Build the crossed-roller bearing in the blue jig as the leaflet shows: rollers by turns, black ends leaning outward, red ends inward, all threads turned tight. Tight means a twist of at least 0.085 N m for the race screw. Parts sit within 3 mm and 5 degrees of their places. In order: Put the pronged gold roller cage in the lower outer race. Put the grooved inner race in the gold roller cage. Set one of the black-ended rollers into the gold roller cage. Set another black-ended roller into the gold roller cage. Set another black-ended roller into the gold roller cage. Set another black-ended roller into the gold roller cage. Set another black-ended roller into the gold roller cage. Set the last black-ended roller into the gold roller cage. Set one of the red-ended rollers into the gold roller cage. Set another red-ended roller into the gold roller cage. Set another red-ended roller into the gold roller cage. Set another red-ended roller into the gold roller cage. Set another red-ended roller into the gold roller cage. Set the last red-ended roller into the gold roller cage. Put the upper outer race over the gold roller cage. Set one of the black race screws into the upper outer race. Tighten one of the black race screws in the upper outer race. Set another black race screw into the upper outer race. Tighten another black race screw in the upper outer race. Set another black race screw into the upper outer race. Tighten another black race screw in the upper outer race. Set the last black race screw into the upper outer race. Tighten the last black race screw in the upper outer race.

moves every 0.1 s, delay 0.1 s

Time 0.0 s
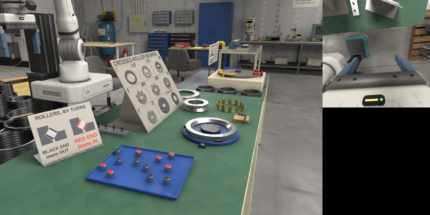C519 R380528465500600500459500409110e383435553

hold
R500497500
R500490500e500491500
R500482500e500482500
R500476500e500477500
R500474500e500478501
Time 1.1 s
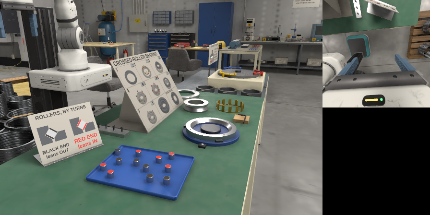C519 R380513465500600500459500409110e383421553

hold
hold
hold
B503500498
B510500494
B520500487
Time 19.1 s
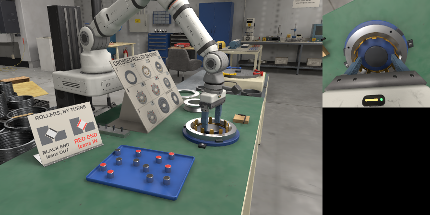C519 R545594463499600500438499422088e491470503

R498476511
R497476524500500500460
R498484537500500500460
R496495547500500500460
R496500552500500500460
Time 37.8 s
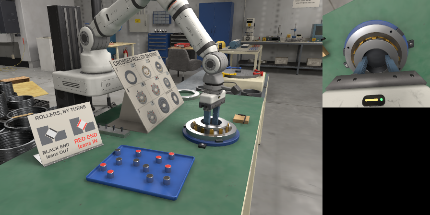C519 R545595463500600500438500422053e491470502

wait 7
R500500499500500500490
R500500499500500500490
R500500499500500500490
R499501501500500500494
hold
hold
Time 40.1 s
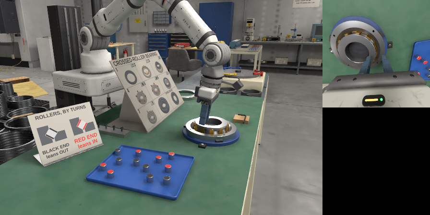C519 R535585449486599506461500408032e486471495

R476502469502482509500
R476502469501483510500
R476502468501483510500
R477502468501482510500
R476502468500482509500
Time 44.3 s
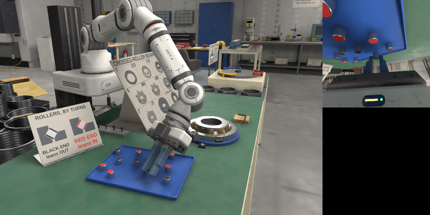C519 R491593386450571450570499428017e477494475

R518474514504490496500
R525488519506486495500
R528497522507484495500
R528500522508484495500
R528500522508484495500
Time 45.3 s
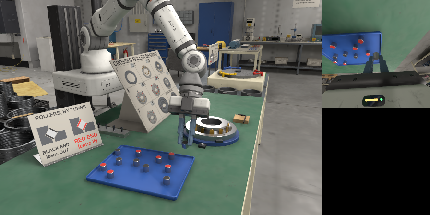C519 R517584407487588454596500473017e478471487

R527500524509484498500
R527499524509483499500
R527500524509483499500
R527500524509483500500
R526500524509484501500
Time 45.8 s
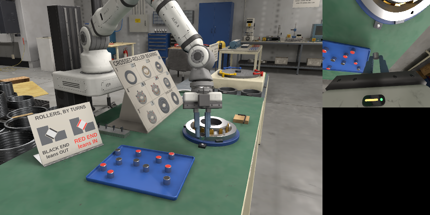C519 R532584420502594467600499503017e480469491

R525499524509484501500
R525499524509483501500
R526499524509483502500
R525500524509484502500
R525500524509484503500
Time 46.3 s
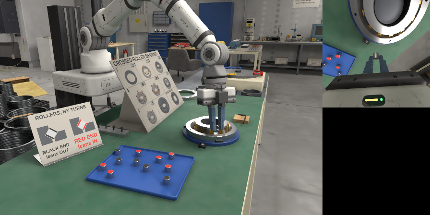C519 R545584432506598484595500532017e485471494

R524499524508483503500
R524499523508484504500
R520499520507487504500
R515500515505490503500
R508499508502494501500
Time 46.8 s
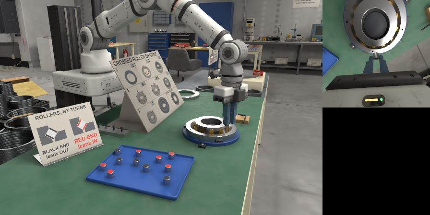C519 R557584444501600498583500556017e492478496

hold
hold
hold
hold
R499506500
R498512501
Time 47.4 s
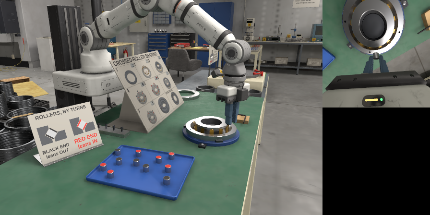C519 R558584445501600499581499559017e493480497

R498516501
R498515502
R497512503
R497509504
R497506504
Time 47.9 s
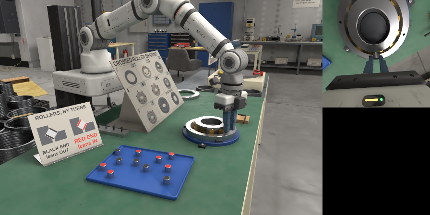C519 R557591446501600499581499559017e494483496

R497505504500500500510
R499502502500500500507
hold
hold
R499500500
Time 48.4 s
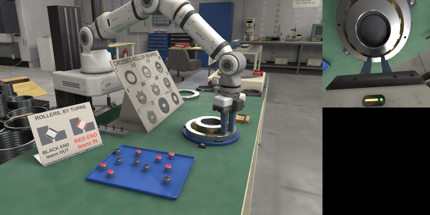C519 R556593448501600500581500559024e494483496

hold
hold
hold
R501491499
R501482495499501500500
R495478486497505498500
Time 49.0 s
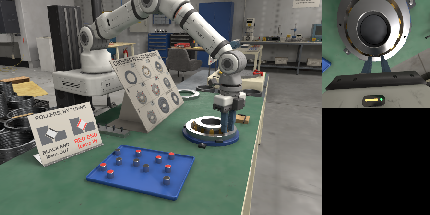C519 R556591447501600499581500559024e494482496

R487481478494509496508
R480489471492512495500
R476498469491514495500
R473503468490516496500
R473503467489516496500
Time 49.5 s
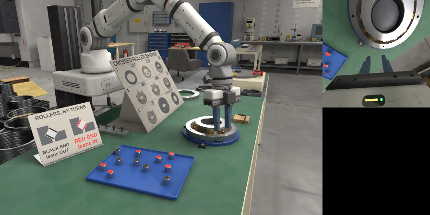C519 R548585434507599486591499542032e487474494

R473502467489515496500
R473502468488515497500
R472502468488516498500
R472502468488516499500
R471502467488515499500
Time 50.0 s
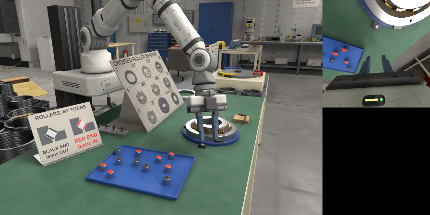C519 R533587416506593464599500515032e481471490

R471502468488515500500
R471502468488516500500
R472501468488516501500
R471501468488516502500
R470501468489516502500
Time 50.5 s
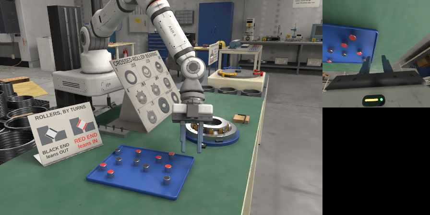C519 R518588399493584446599500487032e478474485

R470501469489516503500
R471501470489515504500
R476501476491512503500
R483500483493509502500
R491499491496505502500
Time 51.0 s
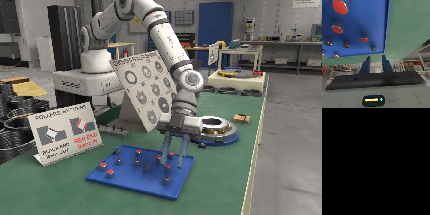C519 R504589384474573436593500462032e477484479

R497499497
hold
hold
hold
R499508500
R499515500500500499500
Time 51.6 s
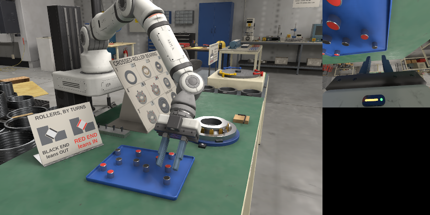C519 R503588383471571435591500460032e477486478

R498519500
R499517500
R499513501
R500507500
R500504500
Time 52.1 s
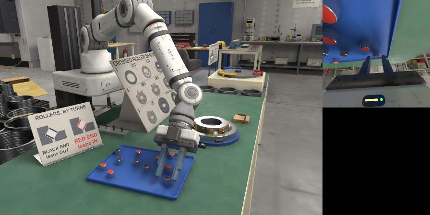C519 R502597383472571435591499459032e478491477

hold
hold
R500499501499500500481
hold
R500499500500500500500
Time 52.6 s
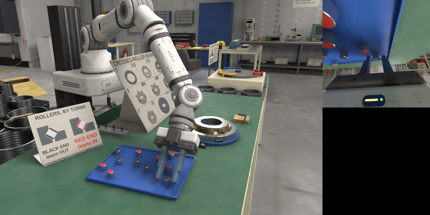C519 R502598383472570435591499460032e478492476

hold
hold
hold
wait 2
R500491500
R500481502
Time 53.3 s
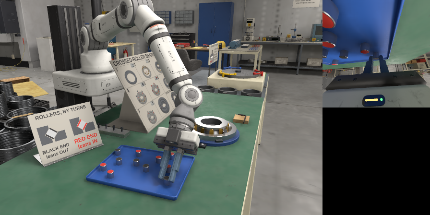C519 R502598383472570435591499460017e478492477

R504469508503500499500
R509465517506500497500
R518475531511500495500
R525490543515500493500
R529499549517500493500
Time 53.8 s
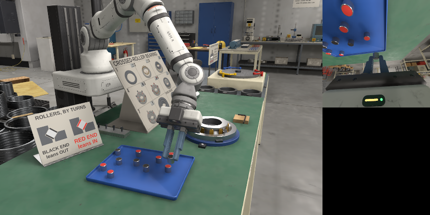C519 R506584390475577441591499460017e477479481

R529501551518500492500
R529501551518500492500
R529501551518500492500
R530501551518500492500
R530500551518500492500
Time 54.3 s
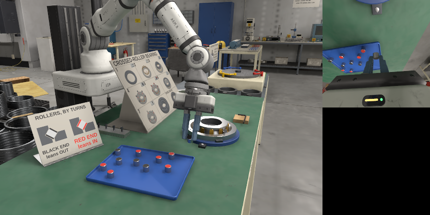C519 R521584416486594467591499459017e480470489

R528499549518499492500
R526500545516499493500
R520500535513500494500
R514500524509500496500
R506500512
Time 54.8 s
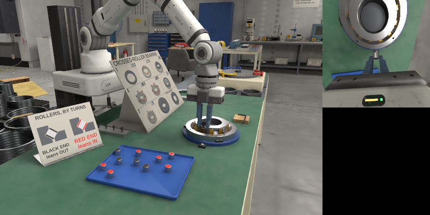C519 R535584440499600495592499460017e482467494

hold
hold
hold
hold
R500506501
R500512502
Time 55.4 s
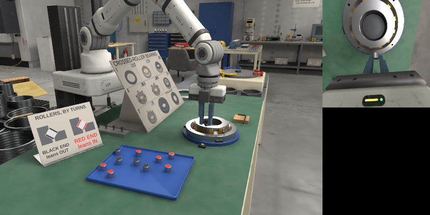C519 R536584443500600499592499460017e483467495

R501516502
R501516503
R501512504
R501508504
R502506504
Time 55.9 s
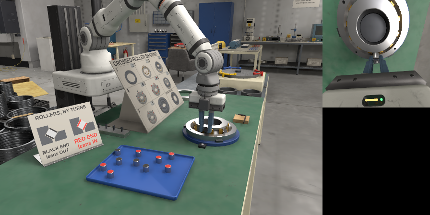C519 R537592444500600499592499460017e485471494

R502505505501500500510
R501503503501500500507
hold
hold
hold
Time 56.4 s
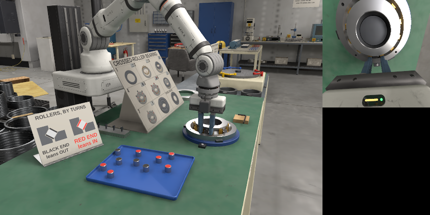C519 R537593446500600500592500460024e486472494

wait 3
R499491499
R497483496499501500500
R488479489496503501500
R478481482493505504508
R470489476490508506500
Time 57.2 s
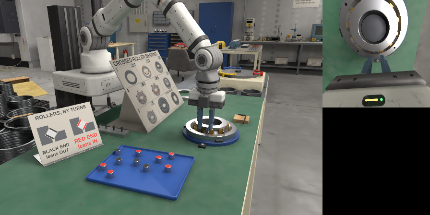C519 R535588443500600497591499458024e484468494

R464498474488510507500
R462503474487510508500
R462503474487510509500
R462503474487510509500
R461503474487510510500
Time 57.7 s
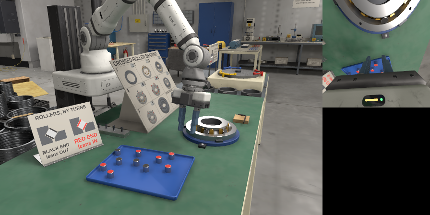C519 R517586430485596478583500444032e479465493

R461503474488510510500
R461503474488510511500
R461502475489510511500
R461502476489510511500
R462502476490510511500
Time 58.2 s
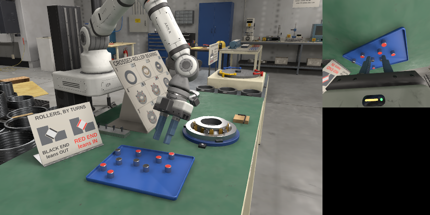C519 R497588416463585463571500430032e477469488

R464502478491510511500
R472501482493508509500
R480500488495505507500
R490499494497502504500
hold
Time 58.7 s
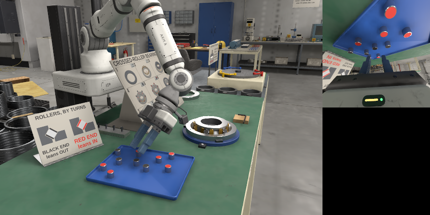C519 R481588406444572459560500420032e475477481

R500500500
hold
hold
hold
R499507500
R499515500
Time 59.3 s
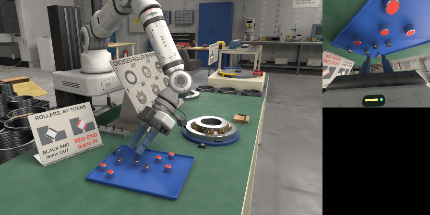C519 R480589405443571458559500420032e475478481

R500519500
R500517501
R500512501
R500508501
R500504500
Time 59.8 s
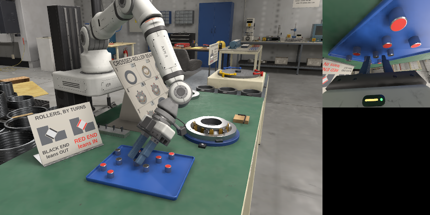C519 R480597406443571458559500419032e477483479

hold
hold
R500499500499500500481
hold
R500500500
hold
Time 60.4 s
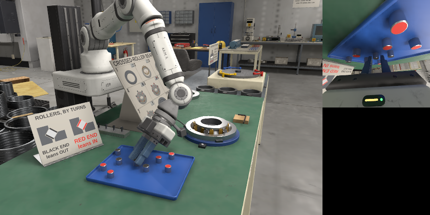C519 R480597406443570457559499420019e477484479

hold
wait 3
R499491500
R500481501501501499500
R505469507502502498500
R510466515503504496500
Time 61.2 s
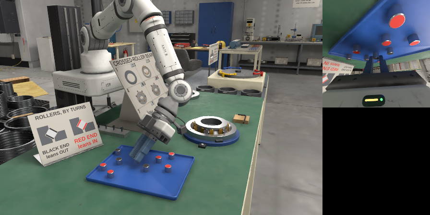C519 R480594406443571458559499419017e476481480

R519475525505507492500
R525490534508509488500
R529499538508510486500
R530500539508511486500
R531501540507511486500
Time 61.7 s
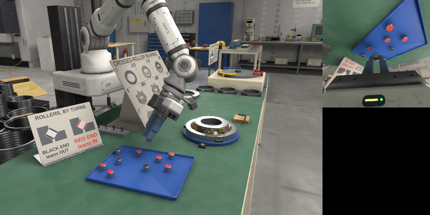C519 R490584419451583472548499413017e476469487

R531501539507510485500
R531501539506510485500
R531500538506511484500
R532500538505511484500
R532500537504511484500
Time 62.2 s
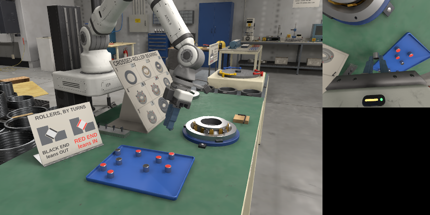C519 R506584440472595490531499405017e477462494

R531500537504510485500
R529499535503510485500
R523499527502508488500
R517499519502505491500
R509500510501503496500
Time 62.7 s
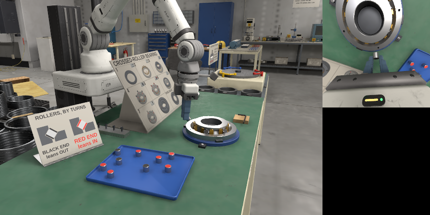C519 R521584458496600498513499401017e478455501

hold
R499500500500500500500
hold
hold
R500500500
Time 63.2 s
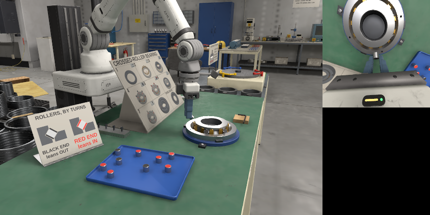C519 R524584460500600499511499401017e478454502

hold
hold
R500506500
R501513500
R502517500
R503516500
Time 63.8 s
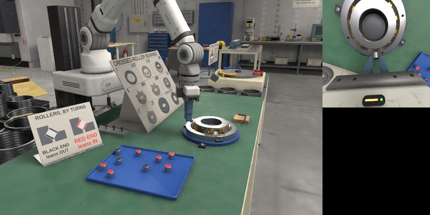C519 R524588460500600499511499401017e479456501

R503512500
R504508500
R505506500
R505505501500500500510
R503503501500500500507
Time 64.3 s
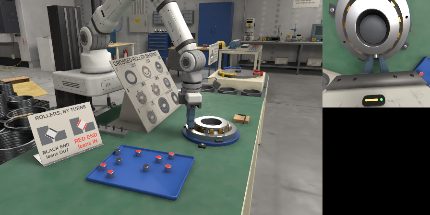C519 R526593460500600499511499401017e482461500

hold
hold
hold
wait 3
R498492500
R495484498
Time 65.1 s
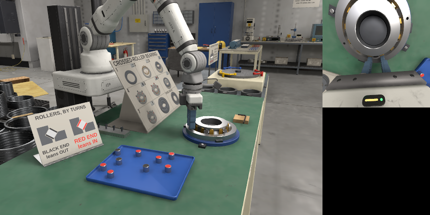C519 R526594461500600499511499401024e483461500

R486478492500501503500
R476479484500503507508
R467488473499504511500
R461498467499505515500
R459503464500505516500
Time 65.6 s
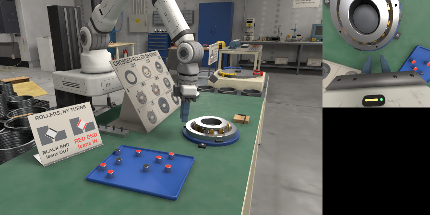C519 R517585454491600499508499400027e477457499

R459504463500505516500
R458504463500505516500
R459503464500505517500
R459503465500505517500
R460503465500505516500
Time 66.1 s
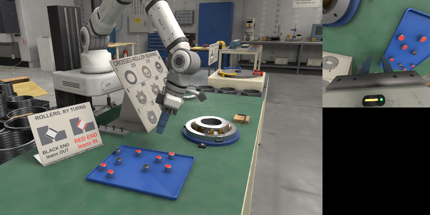C519 R495587434463593501498500400032e475467487

R459502464501506516500
R460502464501505516500
R463502467501505515500
R467502471501504514500
R474501478501503511500
